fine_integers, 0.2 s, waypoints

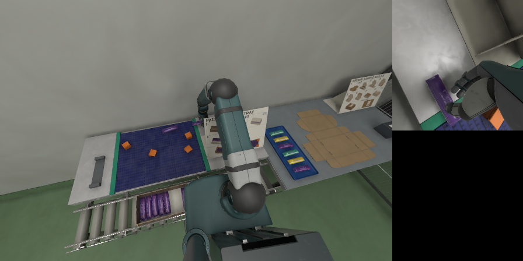R 635 50 916, 48 29 -83, -73 -39 -56, 21, tips 15 29 124, 21 65 125, 4 65 125. Base. Head -7 56. Camera 11 165 1718, 56 -7 -83, -12 -99 0
63505,4991,91579,-22311,13175,-3770,2094,1529,2887,12408,2106,6470,12509,432,6493,12510,0,0,0,-1209,9759

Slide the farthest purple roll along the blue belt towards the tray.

63505,4991,89579,-22317,13179,-3777,2023,1457,2919,12423,2104,6475,12511,423,6512,12537,0,0,-1,-1209,9756
